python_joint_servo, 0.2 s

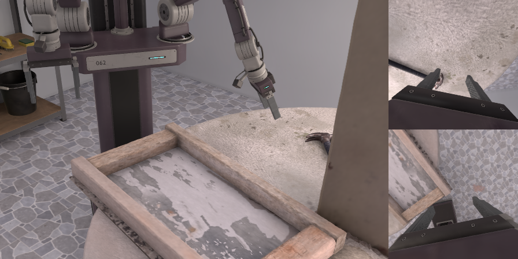R joints 13 31 84 0 65 -13, 470 -279 1019, 0 0 -100, 0 -100 0, 110. L joints 20 49 101 -52 30 -66, 430 437 858, 1 43 -90, -100 3 0, 75. Torso joints 666. Camera 1683 -257 1560, -83 27 -49, 30 95 2
right.servo_j([0.221, 0.549, 1.466, 0.000, 1.126, -0.222])
right.gripper.move(0.110)
left.servo_j([0.357, 0.852, 1.770, -0.915, 0.529, -1.154])
left.gripper.move(0.075)
torso.move(0.666)

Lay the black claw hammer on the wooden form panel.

right.servo_j([0.220, 0.549, 1.465, -0.001, 1.127, -0.221])
left.servo_j([0.464, 0.937, 1.628, -0.959, 0.504, -1.278])
